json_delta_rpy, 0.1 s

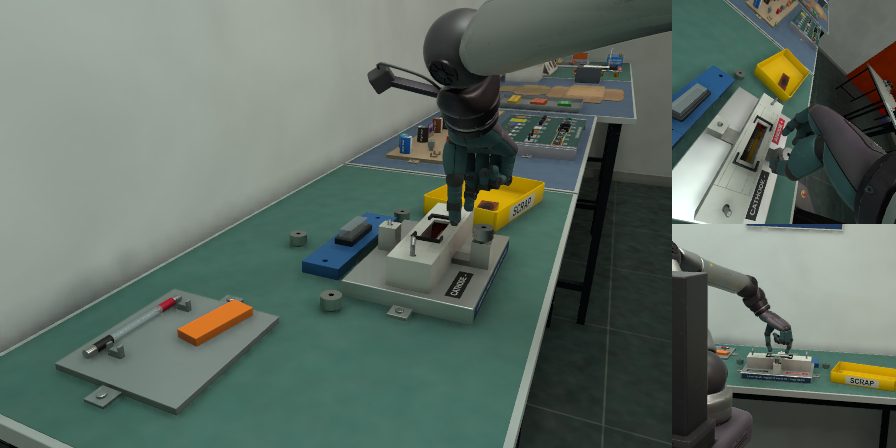R 547 -37 100, 1 0 -100, 12 -99 0, 26, tips 16 18 124, 15 75 126, 7 44 74, -10 40 66, -21 39 60. Camera 269 613 346, 56 -75 -36, -80 -60 0

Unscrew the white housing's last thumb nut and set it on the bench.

{"arm": {"position": {"x": -4.2, "y": -0.9, "z": -4.4}, "rotation": {"roll": 0.0, "pitch": 0.0, "yaw": -1.6}}}
